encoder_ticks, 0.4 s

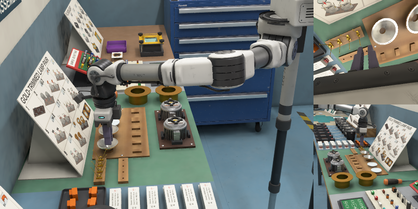R joints -53 98 99 87 81 82 159, 797 99 82, -2 -1 -100, -20 -98 1, 12. Torso joints 590. Base. Camera 766 1242 741, -10 -90 -43, -99 12 -2
1445,3160,3174,3038,2965,2983,3858,12,590,0,0,2048

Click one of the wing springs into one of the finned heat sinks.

1482,3142,3189,2941,2972,2977,3820,12,590,0,0,2048
